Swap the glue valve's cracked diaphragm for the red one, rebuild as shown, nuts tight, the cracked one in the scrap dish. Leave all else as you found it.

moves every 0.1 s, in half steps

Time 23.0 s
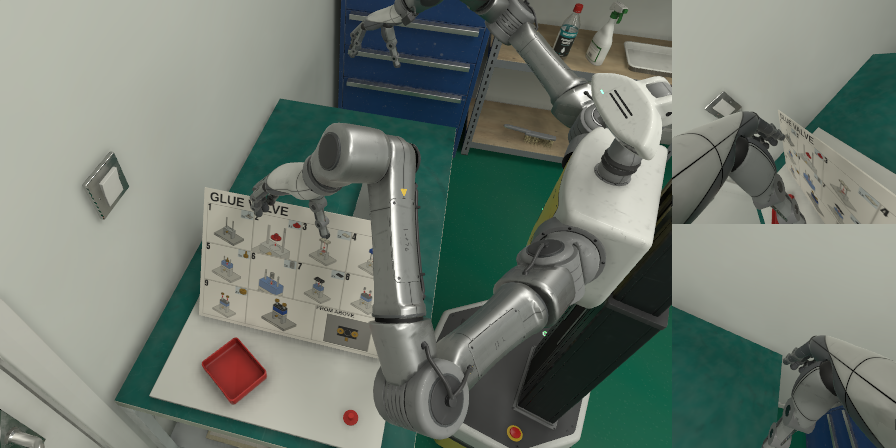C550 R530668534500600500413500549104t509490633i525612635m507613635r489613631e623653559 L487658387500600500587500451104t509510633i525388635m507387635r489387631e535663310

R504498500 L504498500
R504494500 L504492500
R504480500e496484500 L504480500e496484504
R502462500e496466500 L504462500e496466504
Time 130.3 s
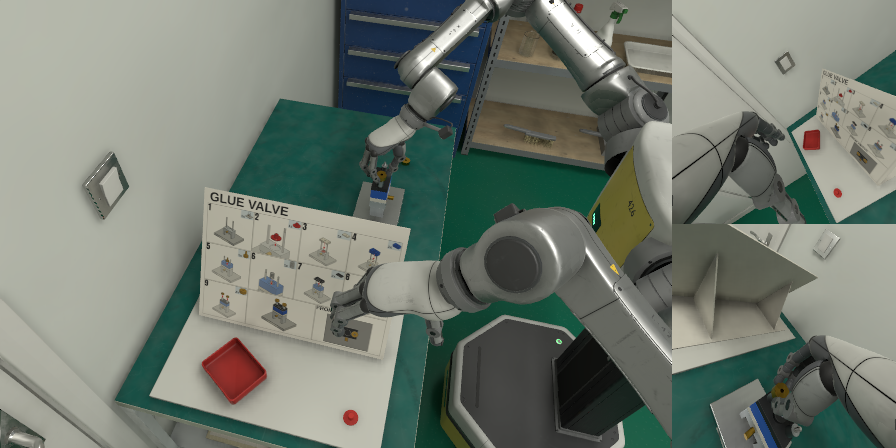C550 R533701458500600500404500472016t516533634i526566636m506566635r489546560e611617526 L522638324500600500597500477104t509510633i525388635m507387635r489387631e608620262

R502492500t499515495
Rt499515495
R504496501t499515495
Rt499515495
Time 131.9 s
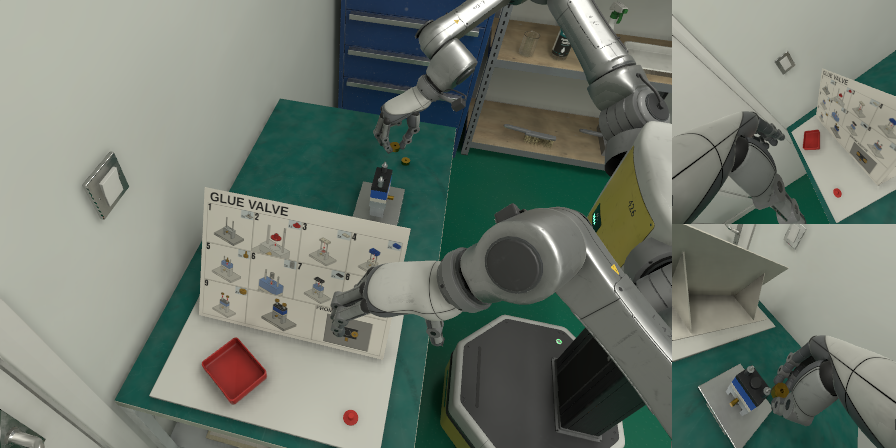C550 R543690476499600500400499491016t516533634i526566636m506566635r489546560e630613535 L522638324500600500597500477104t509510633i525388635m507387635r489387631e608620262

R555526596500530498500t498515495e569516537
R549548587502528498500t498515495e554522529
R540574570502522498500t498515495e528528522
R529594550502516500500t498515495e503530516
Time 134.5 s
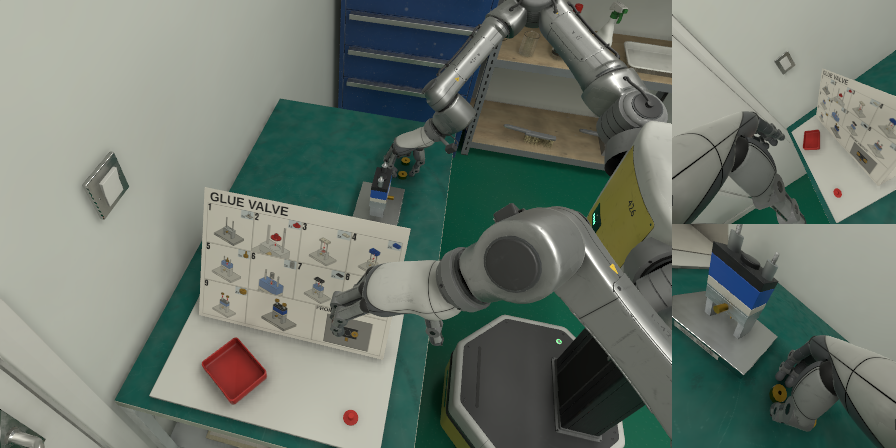C550 R554734497500600500401500514035t514525634i526576636m506576635r489544564e630631543 L522638324500600500597500477104t509510633i525388635m507387635r489387631e608620262

R502414502t500501500i499500500r500499506
R502396500r500500504
R499390496500502500500e537450494
R494388489500504500500
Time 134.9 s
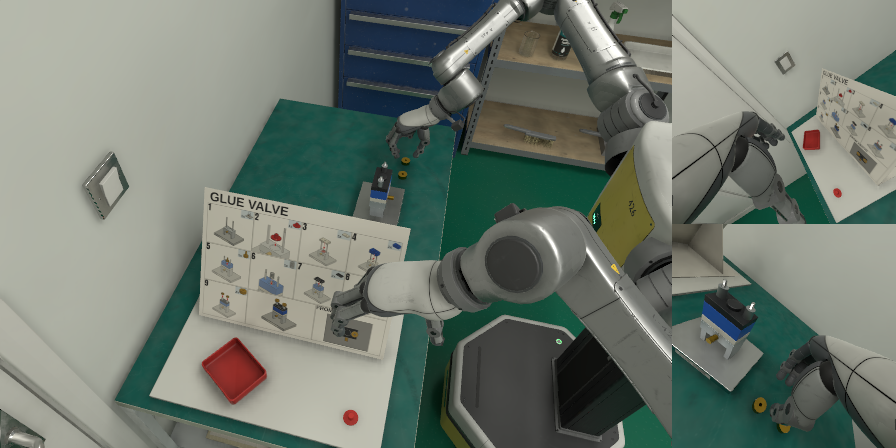C550 R554715497499600500401499515034t514526634i525576635m506576635r489543570e638622543 L522638324500600500597500477104t509510633i525388635m507387635r489387631e608620262

R483392474500510498500r500500501
R470404456500520498500
R457424438500528500500
R448452424500534500500e401454430
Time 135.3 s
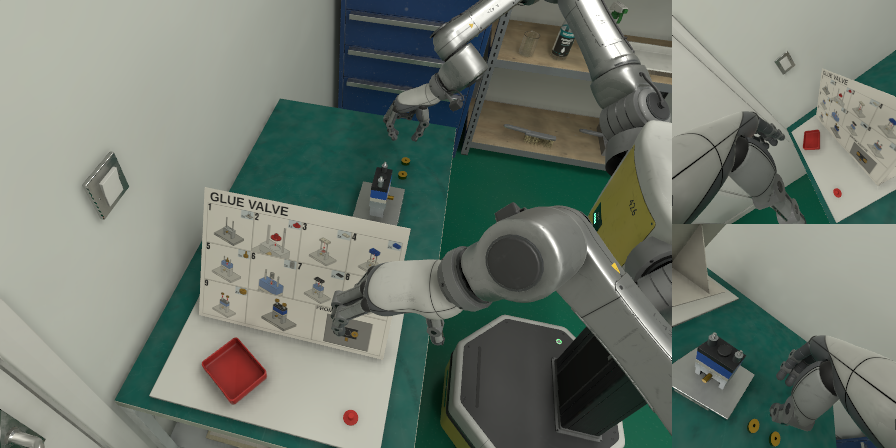C550 R549695489499600500404500527034t515526634i525576635m506576635r489543571e634613537 L522638324500600500597500477104t509510633i525388635m507387635r489387631e608620262

R445478418500536500500e388460418
R448498424502534500500
R459512440502526500500
R475518464500516502500
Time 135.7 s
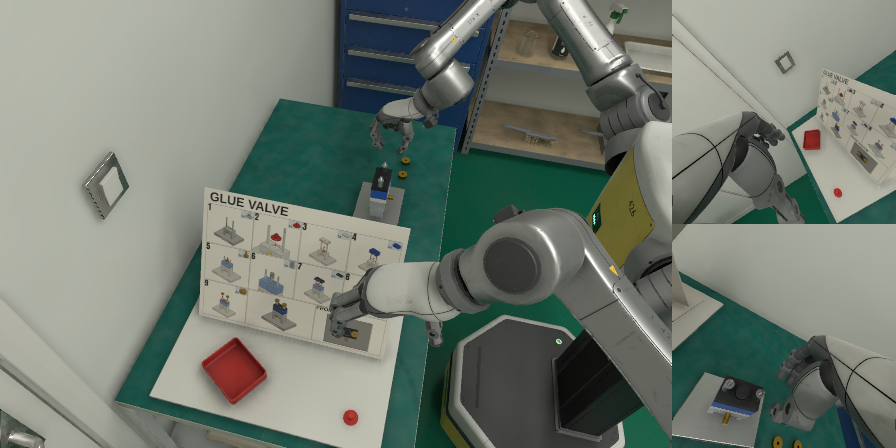C550 R538694474500600500413500549034t515526634i525576635m506576635r489543571e614607521 L522638324500600500597500477104t509510633i525388635m507387635r489387631e608620262

R491518483500508502500
hold
hold
hold
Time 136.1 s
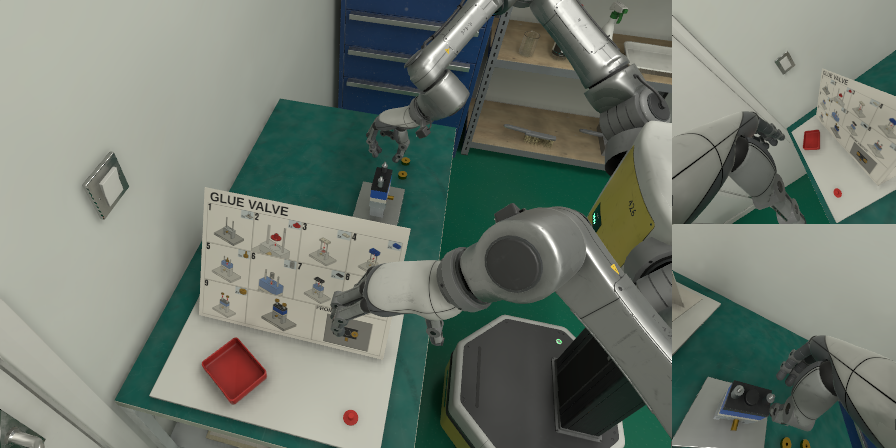C550 R537696472500600500415500552034t515526634i525576635m506576635r489543571e610608518 L522638324500600500597500477104t509510633i525388635m507387635r489387631e608620262

hold
R502510502t500502500i500497500m501498500
R502520502t501504500i500495500m501496500
R502534502498498500500m500496500
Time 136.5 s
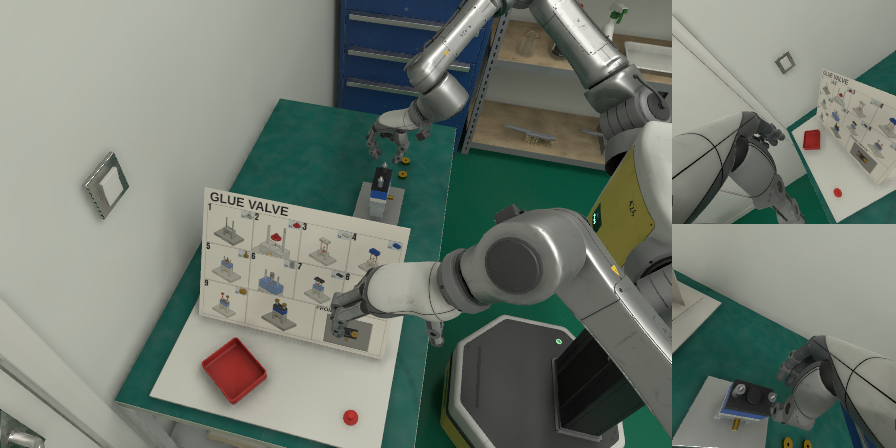C550 R537699472500600500415500552030t515527634i525574636m507574635r489543571e609609518 L522638324500600500597500477104t509510633i525388635m507387635r489387631e608620262

R500540502t500501500i500499500m500499500
R502536502500500500500t500506499i500497499m500497499r500500499
R502524502t500501500i500499500m500499500r500500501
Rt500503499i500497499m500498499r500500499
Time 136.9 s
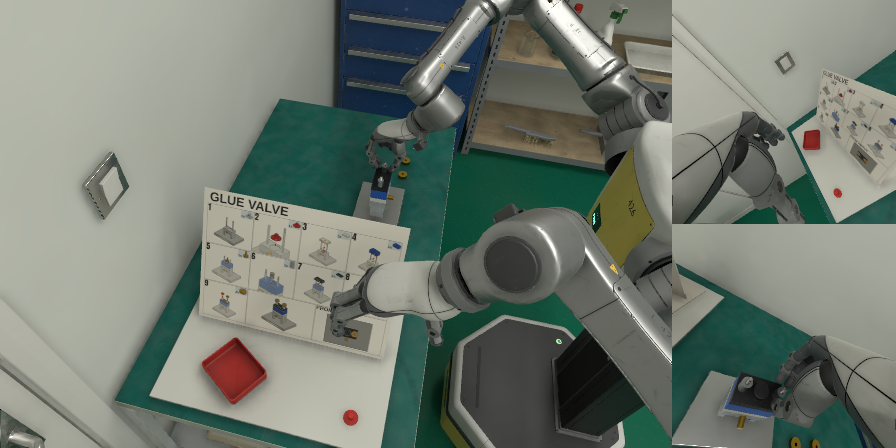C550 R536706472500600500414500552022t516532633i525570635m507571635r489543571e606612518 L522638324500600500597500477104t509510633i525388635m507387635r489387631e608620262

Rt500498501i500501501m500500501r500500501
Rt500502500i500499500m500499500r500500499
Rt500508498i500496499m500496499r500501497
Rt500500501i500498500m500499500r500500501
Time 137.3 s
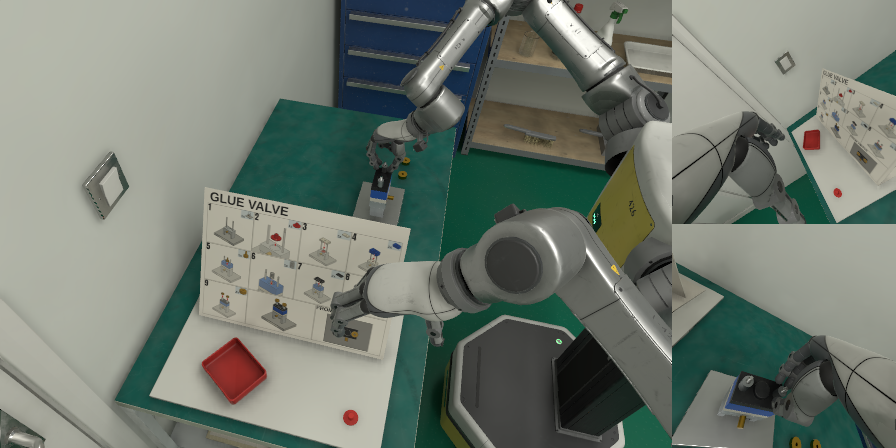C550 R536706472500600500414500552016t516536633i525568635m507569634r489544569e606613518 L522638324500600500597500477104t509510633i525388635m507387635r489387631e608620262

Rt500501501i500496501m500497501r500500501
Rt499495501i500498501m500497501
Ri500495500m500496500
Ri500493500m500495500
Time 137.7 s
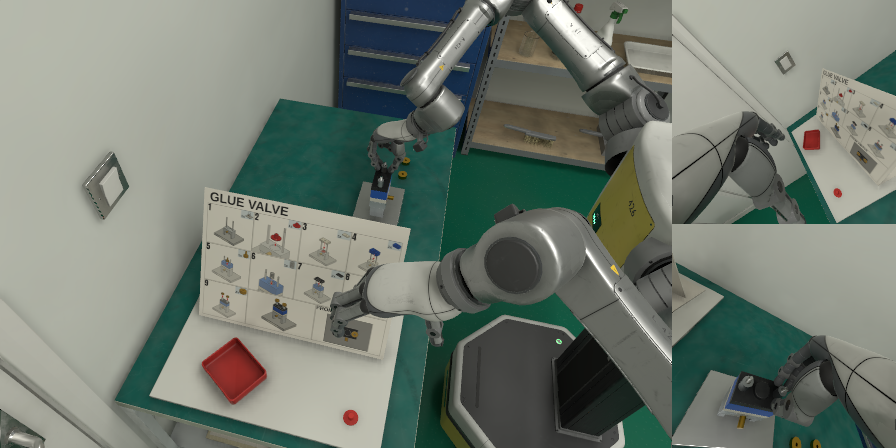C550 R536706472500600500414500552017t515531634i525564636m507565635r489544571e606613518 L522638324500600500597500477104t509510633i525388635m507387635r489387631e608620262

Ri500494500m500495500
Ri500494499m500495500
R502500502500498500500i500494499m500495500
Rm500495500
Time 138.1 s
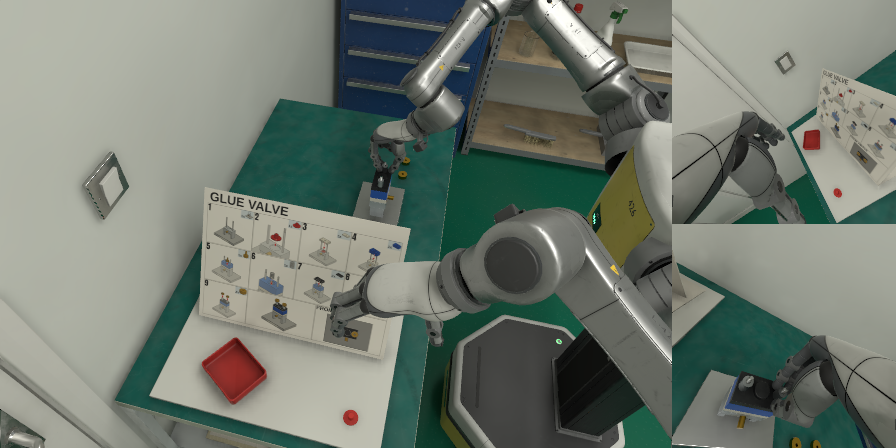C550 R536706472500600500414500551011t515531634i526557636m507560636r489544571e606613518 L522638324500600500597500477104t509510633i525388635m507387635r489387631e608620262

Ri499500500m500497500
R504496501t500504500i499499499m500499499
R504486499t501509498i499497498m499497497r500500497
R504472499t501511497i499494498m499496497
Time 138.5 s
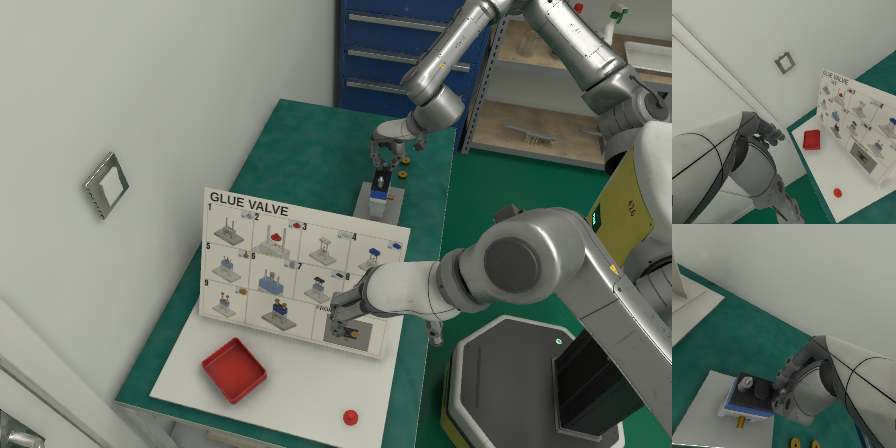C550 R536705472500600500414500551007t516535633i526557635m507559635r489544570e606612519 L522638324500600500597500477104t509510633i525388635m507387635r489387631e608620262

R504452501500502500500t500509498r500500497e516476497
R505438507500500500500t500508498i498493498m500495498r500500497e525472502
R506434523500496500500t500508498r500500497e540478518
R507444543500492500500t500508498r500500497
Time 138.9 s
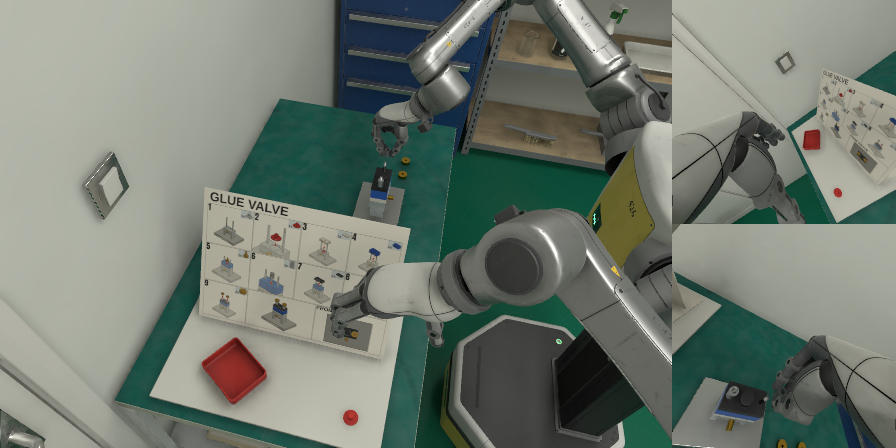C550 R537693474500600500413500550005t516535633i525557635m506557634r489544566e612607520 L522638324500600500597500477104t509510633i525388635m507387635r489387631e609620262

R511466573500488500500t500509498r500501497
R515486597498482500500t500509498r500501497
R517502611498480500500t500509498m500496499r500501497
R517508613500478500500t500509497r500501497e577534560
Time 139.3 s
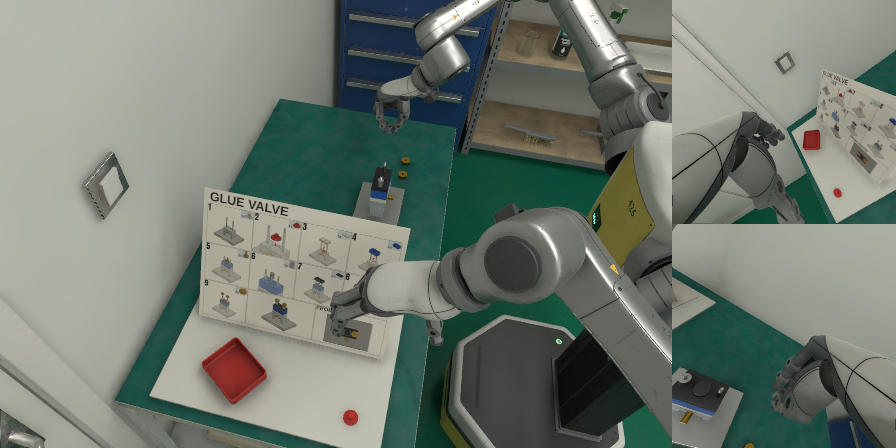C550 R539691494500600500408500538005t516535634i525556635m507557635r489545562e627611533 L522638324500600500597500477104t509510633i525388635m507387635r489387631e608620262

R517524609500480500500t500509497e567536549
R515542599500482500500t500509497r500501499
R512570581500486500500t500509498r500501499
R509588561500488502500t500509498
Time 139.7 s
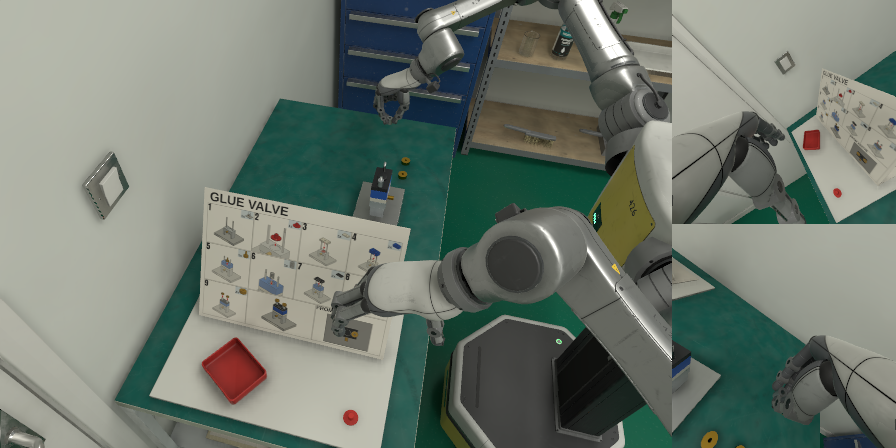C550 R541701513501600500404501527005t516535634i525556635m507557635r489546560e639619542 L522638324500600500597500477104t509510633i525388635m507387635r489387631e608620262

R506602535t500509498
R505608515t500509497e468536503
R503610504500498500500t500509497e455534498
R502604500t500509497e453538496
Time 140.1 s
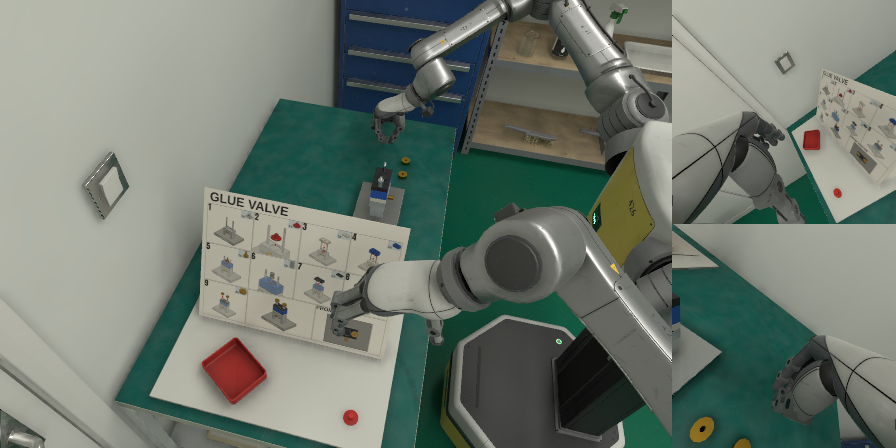C550 R542724517501600500403501524005t516535634i525556635m507557635r489546560e635627543 L522638324500600500597500477104t509510633i525388635m507387635r489387631e608620262

R502588498t500509497e459538497
R502568498t500509498e467534498
R502542498t500509498e477524498
R502522498t500509498e486516498
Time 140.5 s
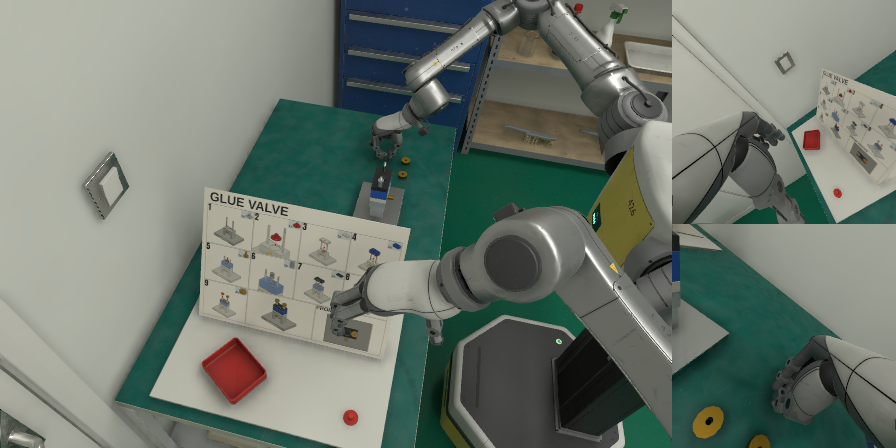C550 R542737516501600500403501524005t516535634i525556635m507557635r489546560e628633543 L522638324500600500597500477104t509510633i525388635m507387635r489387631e608620262

R502508498t500509497e491506497
Rt500509497
R502500500t500510497i499494498
R502500500t499509497
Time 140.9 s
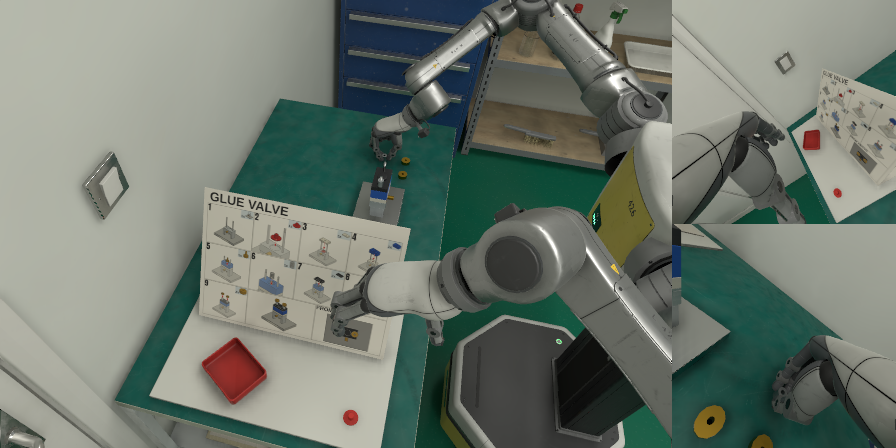C550 R542737516500600500403500524005t516535634i525556635m507557635r489546560e628634543 L522638324500600500597500477104t509510633i525388635m507387635r489387631e608620262

Rt499509497
Rt499509497
Rt500505499i499497499m500498499
Rt500500501i499500500m500500501
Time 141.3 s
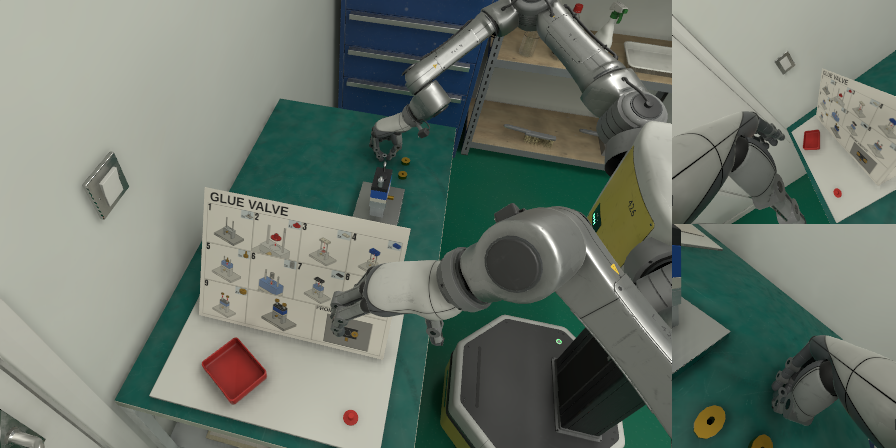C550 R542737516500600500403500524006t516535634i526556636m507557635r489546560e628634543 L522638324500600500597500477104t509510633i525388635m507387635r489387631e608620262

Rt500499500i500501500m500501500
Ri500501500m500501500
Rt500500499i500501499m500501499
Rt500499500i500501500m500502500
Rt499495500i500506500m500506500r500500501
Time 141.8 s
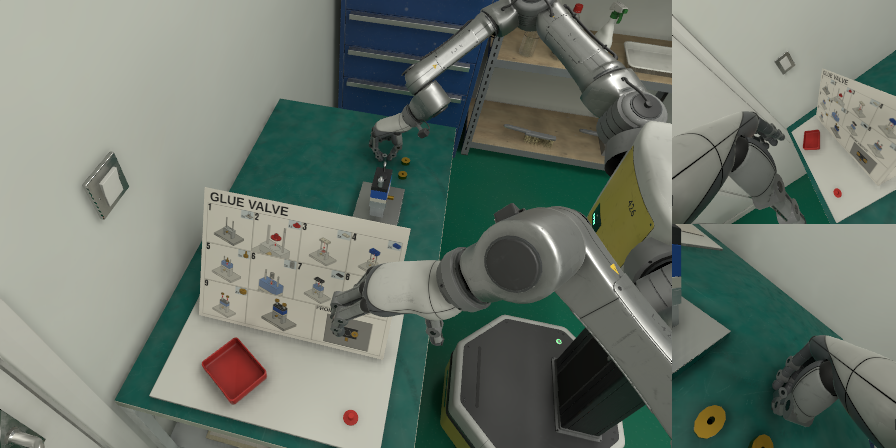C550 R542737516500600500403500524009t516533634i526558635m507559635r489546560e628634543 L522638324500600500597500477104t509510633i525388635m507387635r489387631e608620262

Rt499491500i500513500m500513500r500498505
R502492500t499494500i500512500m500511500r500497507
R502480500r500497507
R502458500t500501500r500499506
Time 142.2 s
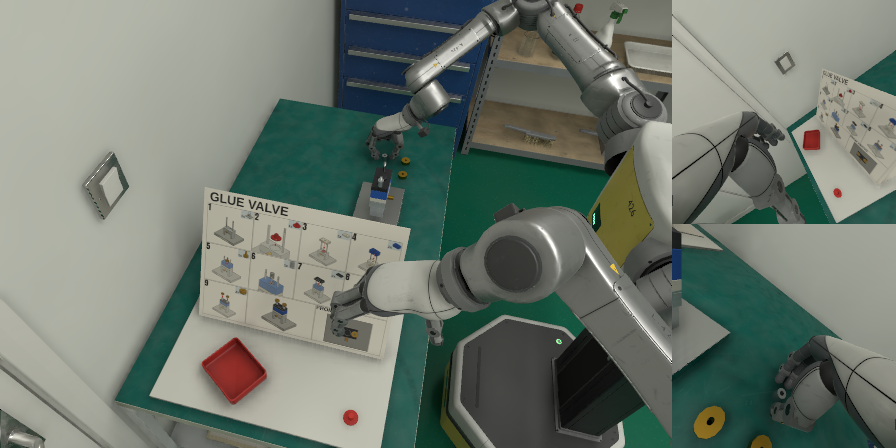C550 R542736516500600500403500524029t515526634i526570635m507571635r489543567e628633543 L522638324500600500597500477104t509510633i525388635m507387635r489387631e608620262

R502432500t500502501r500500504
R502408500t500503501
R504394499t501503500r500500502
R503390491500498500500r500500501e534458496
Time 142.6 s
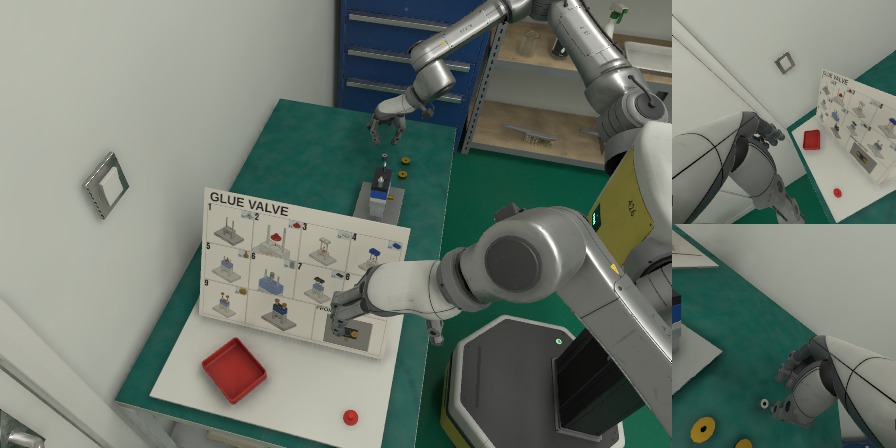C550 R542719516500600500403500524027t515529634i526571636m507572635r489543571e636627544 L522638324500600500597500477104t509510633i525388635m507387635r489387631e608620262

R499388480500496500500e523460492
R495398458500494500500e508464488
R491412437500490500500e491468483
R487434415500488498500e470470477
